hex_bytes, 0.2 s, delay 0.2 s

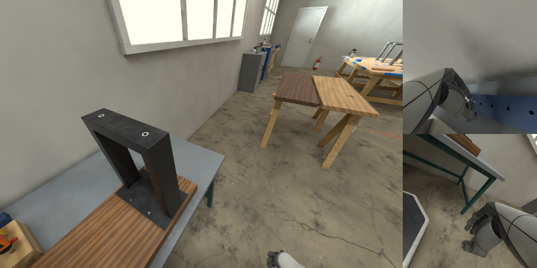R 301 766 90, 0 100 0, -45 0 89, 22, tips 15 31 134, 25 70 136, 7 70 135, -11 44 71. L -915 599 132, -3 98 -22, 98 7 17, 0, tips 18 -39 122, 19 -62 124, 7 -48 70, -11 -45 62. Base. Head -2 37. Camera 1323, 0 61 79, 100 0 0

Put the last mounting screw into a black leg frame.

800800800800800800C80800800800800800800800800800800800800800800800800800800FF5800800800800800800800800800800800800800800800800800
